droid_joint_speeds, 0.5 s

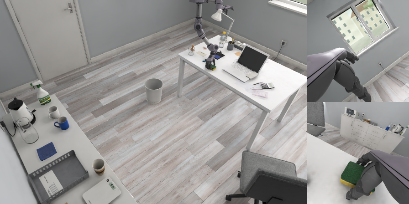R joints -2 10 46 -39 -59 152, 290 -506 751, 25 -21 -95, -52 -85 5, 85, tips 15 -3 125, 25 97 126, 5 97 125, -15 97 122, -38 95 107. L joints -20 35 118 148 59 -102, 430 444 1023, 44 34 -83, -60 -57 -55, 96, tips 15 12 123, 26 -105 124, 5 -106 125, -16 -106 122, -40 -102 103. Torso joints 645. Base. Camera 138 -2856 2336, -17 70 -69, 97 23 0

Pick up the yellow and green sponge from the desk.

[0.00, 0.00, 0.00, 0.00, 0.00, 0.00, 0.45, 0.000, 0.033, 0.000, -0.004, -0.034, 0.000, 0.000, -0.035, 0.000, 0.003, -0.035, 0.000, 0.007, -0.031, 0.004, 0.00, 0.00, 0.00, 0.00, 0.00, 0.00, 0.00, 0.000, 0.000, 0.000, 0.000, 0.000, 0.000, 0.000, 0.000, 0.000, 0.000, 0.000, 0.000, 0.000, 0.000, 0.000, 0.000, 0.000, 0.000, 0.000]
